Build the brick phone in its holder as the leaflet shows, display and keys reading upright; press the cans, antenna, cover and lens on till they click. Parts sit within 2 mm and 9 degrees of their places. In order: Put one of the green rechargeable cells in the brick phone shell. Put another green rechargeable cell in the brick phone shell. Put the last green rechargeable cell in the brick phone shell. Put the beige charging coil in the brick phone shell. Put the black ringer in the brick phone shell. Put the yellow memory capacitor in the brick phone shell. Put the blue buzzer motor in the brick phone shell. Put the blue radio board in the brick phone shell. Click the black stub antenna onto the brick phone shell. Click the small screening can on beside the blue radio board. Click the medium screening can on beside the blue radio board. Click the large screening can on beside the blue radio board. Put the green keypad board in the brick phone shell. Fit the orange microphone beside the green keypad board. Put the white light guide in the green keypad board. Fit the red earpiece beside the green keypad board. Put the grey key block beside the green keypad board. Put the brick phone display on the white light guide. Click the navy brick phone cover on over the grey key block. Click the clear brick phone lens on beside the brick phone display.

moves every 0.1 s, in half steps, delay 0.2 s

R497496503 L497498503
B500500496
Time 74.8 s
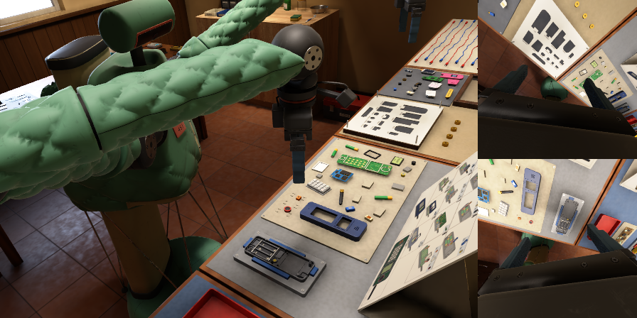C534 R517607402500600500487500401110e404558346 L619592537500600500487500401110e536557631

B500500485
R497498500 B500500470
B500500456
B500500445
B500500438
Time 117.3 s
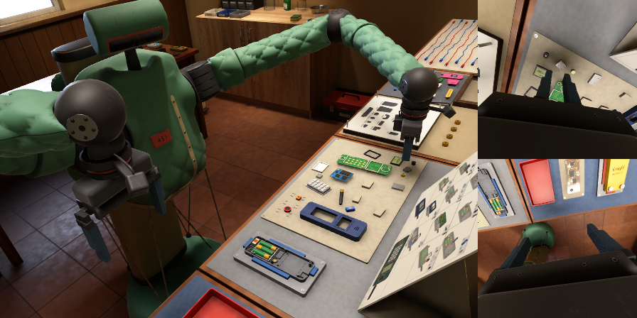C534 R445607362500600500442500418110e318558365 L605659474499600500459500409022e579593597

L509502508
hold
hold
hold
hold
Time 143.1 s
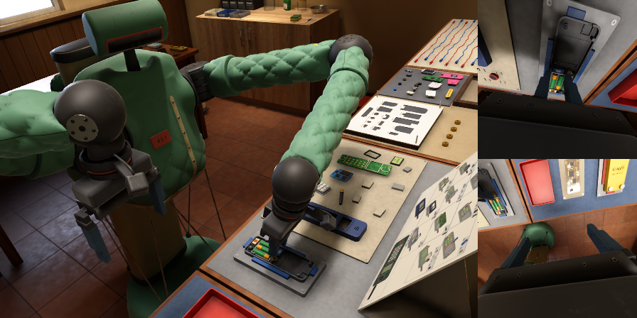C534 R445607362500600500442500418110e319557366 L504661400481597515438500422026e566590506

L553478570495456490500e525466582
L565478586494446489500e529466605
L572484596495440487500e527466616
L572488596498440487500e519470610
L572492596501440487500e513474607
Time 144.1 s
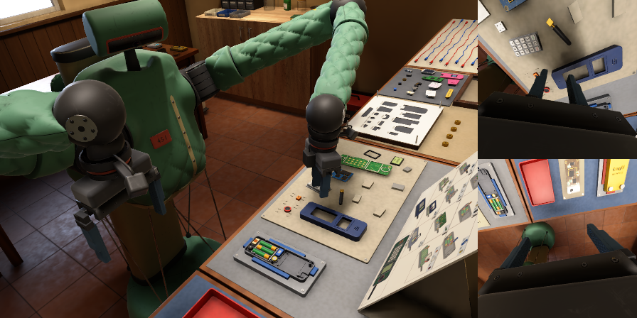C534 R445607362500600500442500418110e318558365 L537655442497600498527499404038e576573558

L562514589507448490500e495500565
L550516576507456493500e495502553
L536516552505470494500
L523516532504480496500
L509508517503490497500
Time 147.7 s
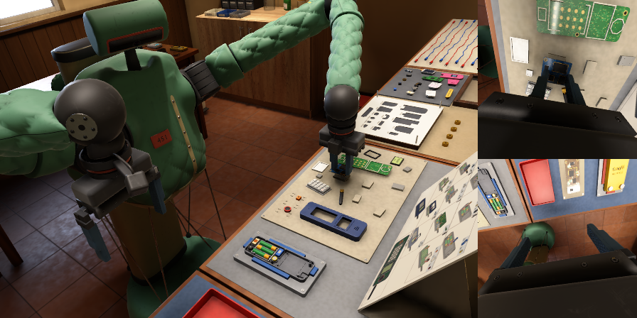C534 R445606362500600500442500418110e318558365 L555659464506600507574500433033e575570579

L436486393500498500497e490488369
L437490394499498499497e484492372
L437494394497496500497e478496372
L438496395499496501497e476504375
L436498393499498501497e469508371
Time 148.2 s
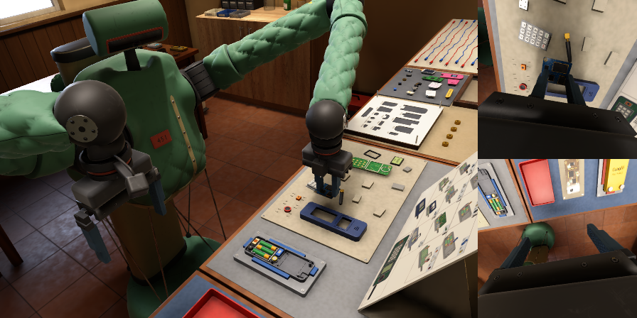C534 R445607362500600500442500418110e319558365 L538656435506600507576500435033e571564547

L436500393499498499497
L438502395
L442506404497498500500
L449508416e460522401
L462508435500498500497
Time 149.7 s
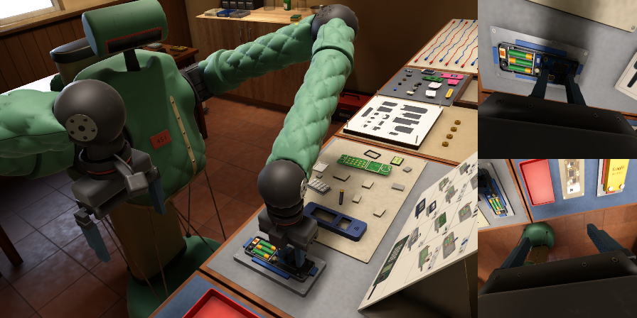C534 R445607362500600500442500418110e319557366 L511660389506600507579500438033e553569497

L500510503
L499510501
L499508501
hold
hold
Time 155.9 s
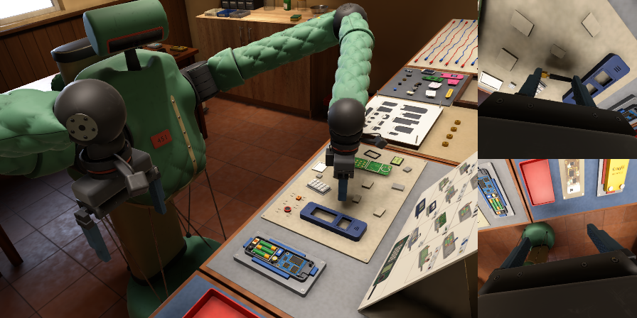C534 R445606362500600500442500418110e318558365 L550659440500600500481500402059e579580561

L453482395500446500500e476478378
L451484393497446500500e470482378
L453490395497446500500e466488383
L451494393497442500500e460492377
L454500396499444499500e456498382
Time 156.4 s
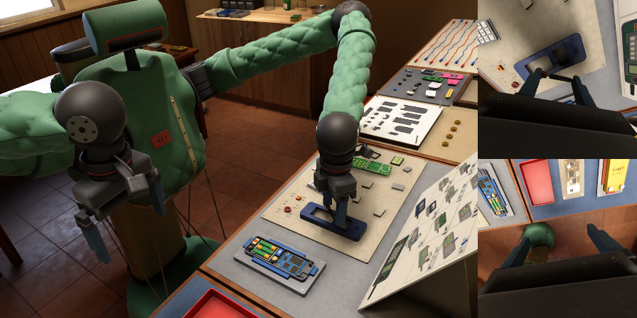C534 R445607362500600500442500418110e319558365 L538655414500600500527500404059e573575537

L453502397499446499500e452502383
L457506407499452499500e454508396
L465508422497458500500e459512411
L475512447497470500500
L484510470499480499500
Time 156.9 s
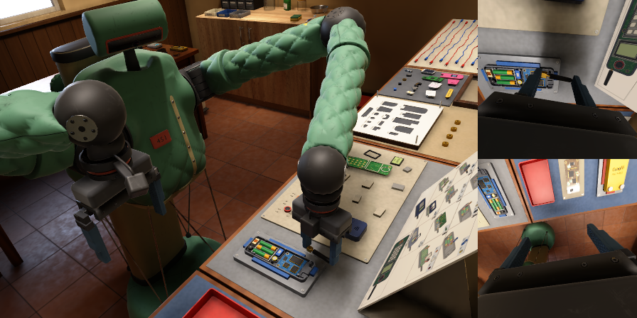C534 R445607362500600500442500418110e319557366 L524657384500600500573500431059e558572503

L494504486
L499500499499498501500
hold
L500498503500500500500
L500498503
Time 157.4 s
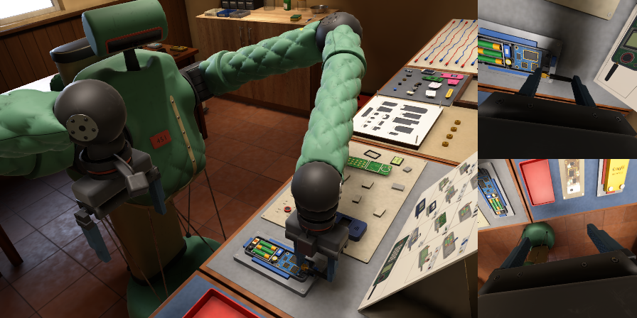C534 R445607362500600500442500418110e319557366 L522659379500600500579500438059e556573498

L497508503
L497518503
L499520504500498500500
L500516503
L500510503
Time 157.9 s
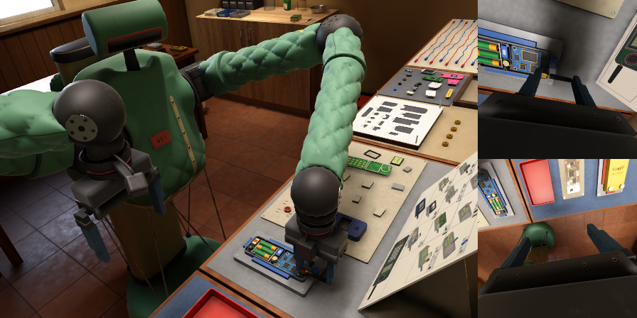C534 R445607362500600500442500418110e319557366 L522662379500600500579500438059e556574498

L500506503
hold
hold
hold
L497504503
L497508503
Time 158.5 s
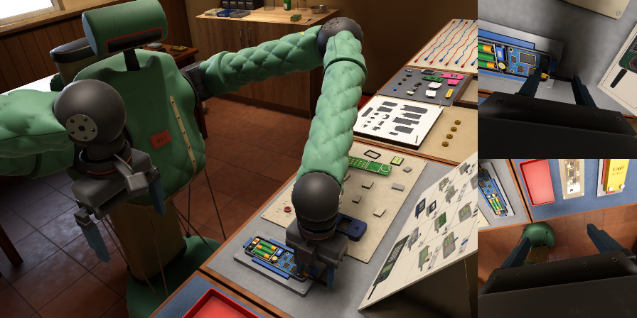C534 R445607362500600500442500418110e319557366 L522664379500600500579500439059e557576497

L500510503
L500512503
hold
hold
hold
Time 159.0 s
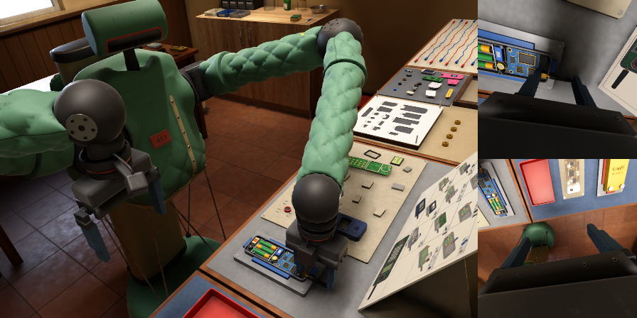C534 R445607362500600500442500418110e319557366 L522665379499600500579501439059e557577497

hold
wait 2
L499504504
L499498504501500499510
L499498504501502499504
hold
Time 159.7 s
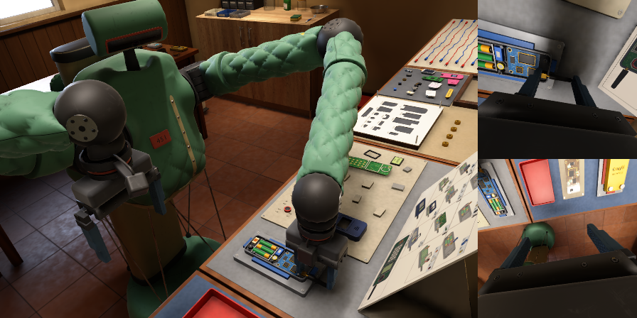C534 R445607362500600500442500418110e319557366 L522665379500600500579500439059e557576497

L496496504500500500500
hold
L500496503
hold
L500492503
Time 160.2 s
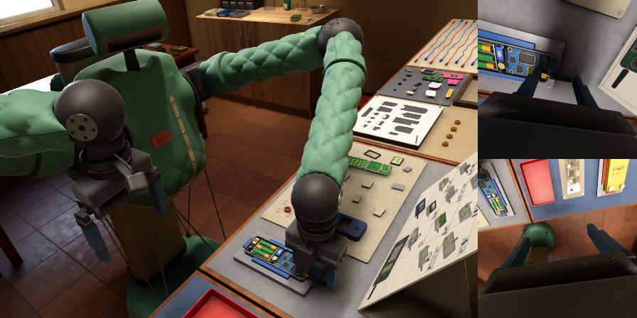C534 R445607362500600500442500418110e319557366 L522665379500600500579500439063e557576497

L499486501
L499476501
L500470508500500500461
L506470529e503488514
L511474553500502500500e513484536
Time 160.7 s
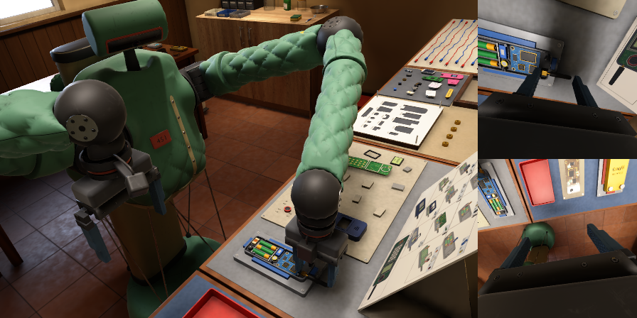C534 R445607362500600500442500418110e319557366 L522662379500600501579500439063e556575497

L517476583500504500500e527484562
L519480604500504500500e536486582
L521484614500504500500e537490590
L521488614500504500500e534494593
R499498501 L522492615500504500500e530496592
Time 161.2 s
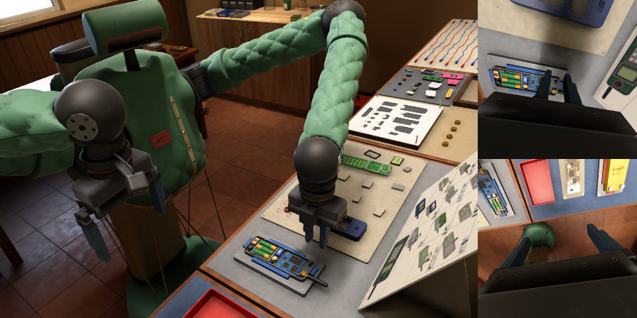C534 R445606362500600500442500418110e319557366 L526656399500600500577500437024e562568513

L522494615501506501500e529500596
L521496614501506501500e526506596
L522500615500504500500e522508601
L522502615500504500500e518510603
L521504614501504501500e515514603
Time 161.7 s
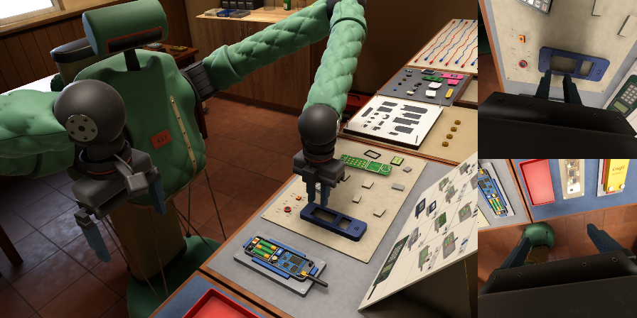C534 R445607362500600500442500418110e319558365 L533655433500600500574500433024e572566549

L521508614501504501500e512520603
L521512608500504500500e508524602
L519516598501504499500e504526590
L515518581501504499500e502526572
L511518559e501522550
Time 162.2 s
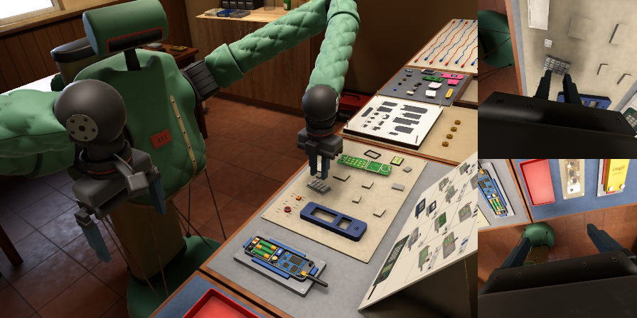C534 R445607362500600500442500418110e319558365 L539658461500600499572499430024e575569575

L506514535501502501500e503516527
L502508518
hold
hold
hold
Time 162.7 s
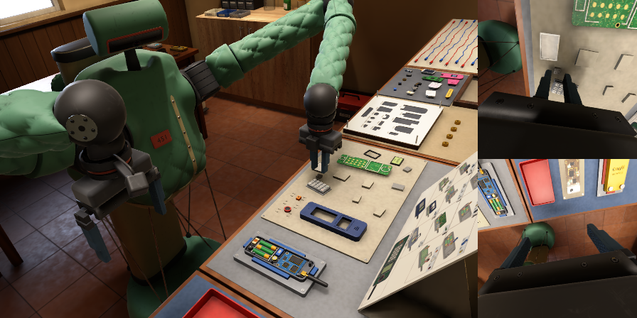C534 R445607362500600500442500418110e319558365 L541662472500600500570500429024e575573589

L499514501
L500528503
L500526503
L499514501
L497506503
hold
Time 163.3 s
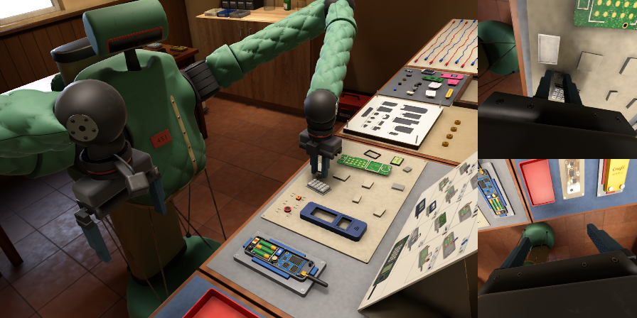C534 R445607362500600500442500418110e319558365 L541667472500600500570500429024e576576588

hold
hold
L500498503499500499485
hold
hold
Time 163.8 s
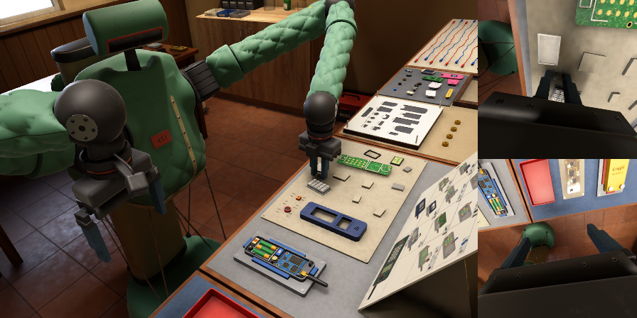C534 R445607362500600500442500418110e319558365 L541668472500600500570500429024e576576588

hold
L499496501
L499490501
L500484503500500500490
L500476503
L497468497500502500500e497486492
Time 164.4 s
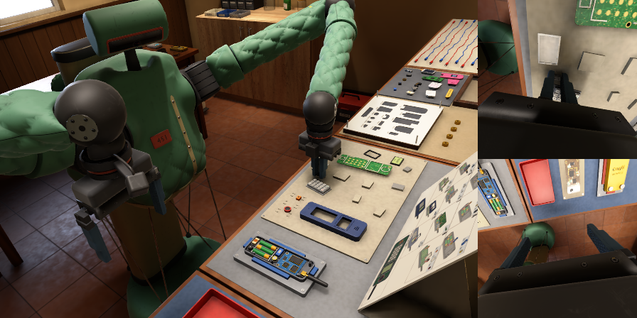C534 R445607362500600500442500418110e319558365 L541666472500600500570500429014e576576588

L489466476500514500500e500482467
L479470451500528500500e503484438
L469474421500542500500e505488405
L460476399500552500500e506492381
L455482389500556500500e502496367
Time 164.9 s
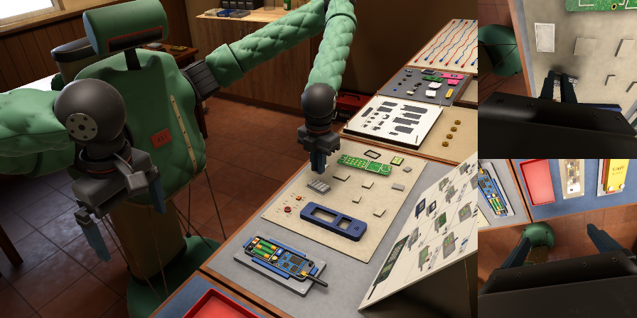C534 R445607362500600500442500418110e319558365 L538659464500600500559500419013e575571577

L455488389499556501500e497504367
L455490389499556501500e494512373
L454492387497558500500e490518372
L454494390497556500500e484522378
L455498389500556500500e479528375
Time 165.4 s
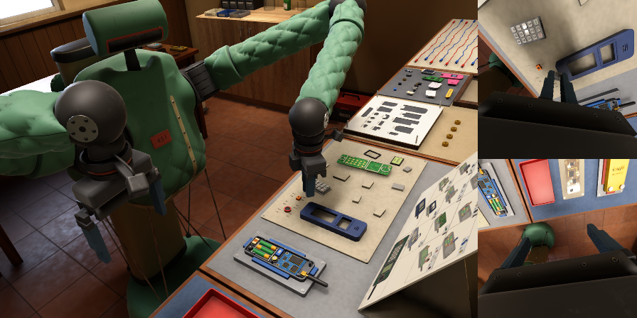C534 R445607362500600500442500418110e319558365 L527656435500600501514501401013e574570548

L457502390499554499500e473532375
L457504393497554500500e471534384
L460506404497550500500e470536394
L467510421499542499500e472536412
L478510444499530499500e479530437
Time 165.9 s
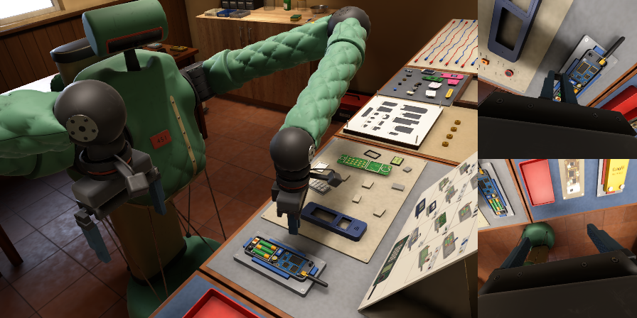C534 R445607362500600500442500418110e319557366 L514656404500600501461500408013e567575516

L487510467499520501500e485524457
L495504485e492518473
hold
L500498503499500499500
hold
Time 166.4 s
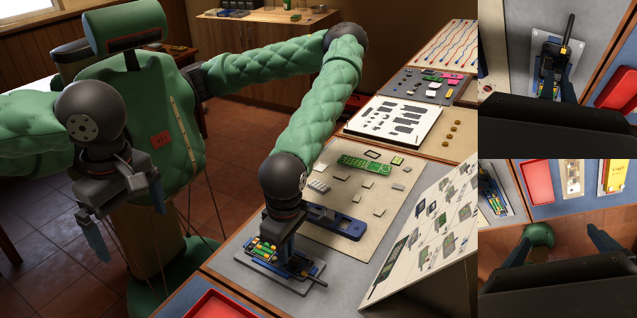C534 R445607362500600500442500418110e319557366 L508659389499600500439500421013e561581502

L497500503500500500500
L497508503501500501500
L499514504
L502516504
L502512504
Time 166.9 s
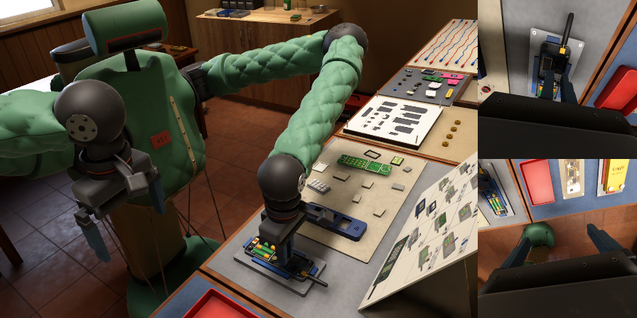C534 R445607362500600500442500418110e319557366 L507661389499600501438500421013e562582501

L499508504
L497504503
L499500501
hold
L500498503
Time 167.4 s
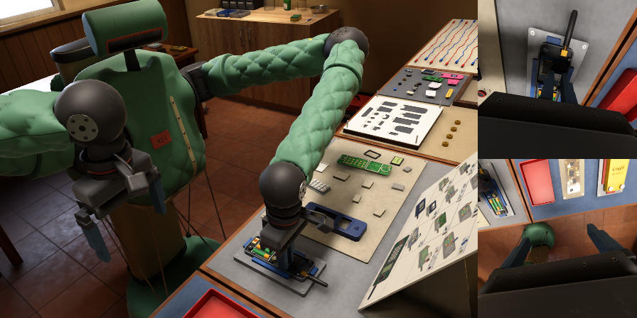C534 R445607362500600500442500418110e319557366 L508664390499600501438500421013e562583501

hold
hold
L500502503
L500506503
L500508503
L500510503
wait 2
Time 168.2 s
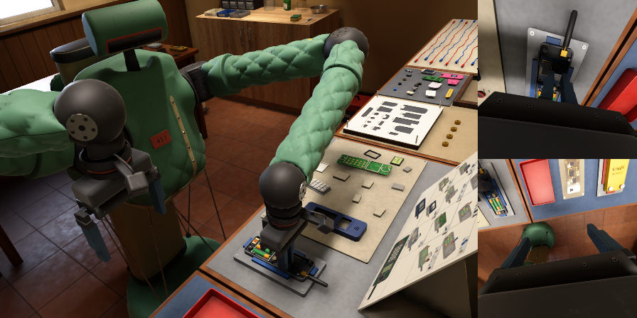C534 R445607362500600500442500418110e319557366 L508664390499600500438500421013e562584501

L500504503
L500498503503500500510
L500496503501500499505
hold
hold
hold
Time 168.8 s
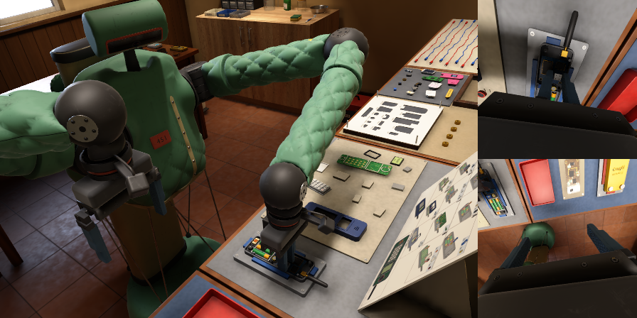C534 R445607362500600500442500418110e319557366 L508664390500600501438500421018e562584501

L499494504
L499488504
L499480501
L502474504499500501512
L519474520499502501500
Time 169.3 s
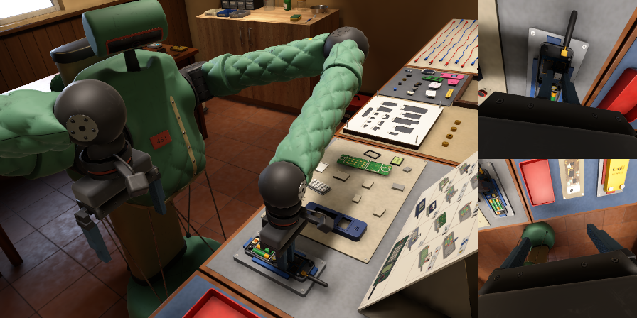C534 R445607362500600500442500418110e319557366 L508663390500600501438501421018e562583501

L543476539500504500500e519496536
L565478559500506500500e530496562
L583480575500508500500e536502579
L590486582500508500500e538510586
L590488579500508500500e534512585
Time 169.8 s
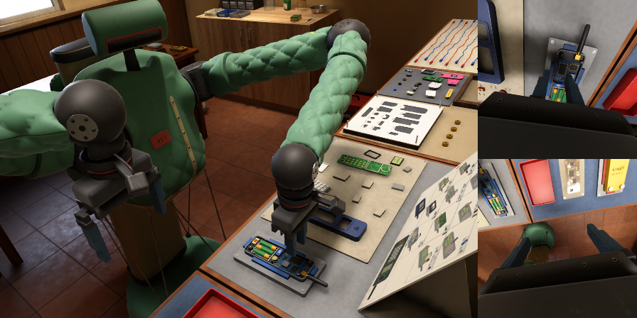C534 R445607362500600500442500418110e319557366 L516657397499600500436500423030e567580512

L590490579500508500500e529514584
L587492577501508499500e525516582
L590494579501508499500e524520584
L592494581500508500500e520518585
L592496581500508500500e515516584
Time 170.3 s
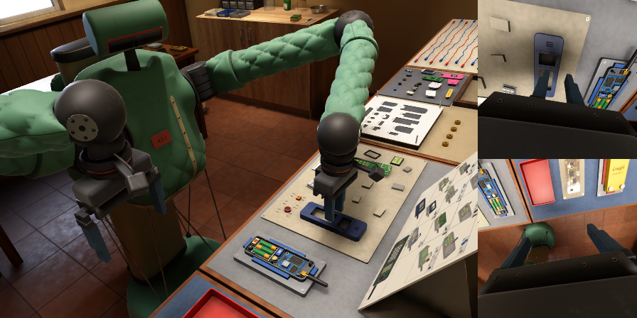C534 R445607362500600500442500418110e318558366 L542655418500600500430500428030e576582539

L589498581500508500500e512520579
L587500579500508500500e509522576
L589502578501508499500e506522573
L590504579501508499500e503524571
L589506578500508500500e502524566
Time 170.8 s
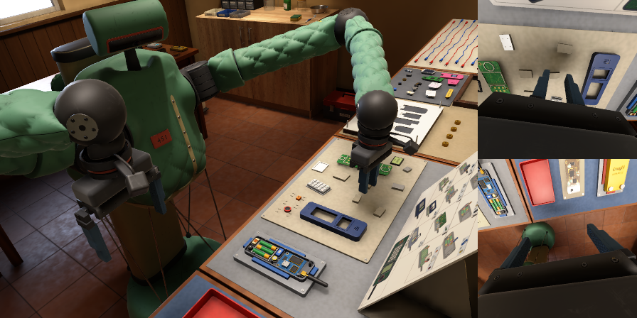C534 R445607362500600500442500418110e318558365 L568655440499600500425499434030e581586565

L590508579499508499500e499522567
L586510578499508499500
L578514571501508499500
L564516558501506499500
L546516542500504500500
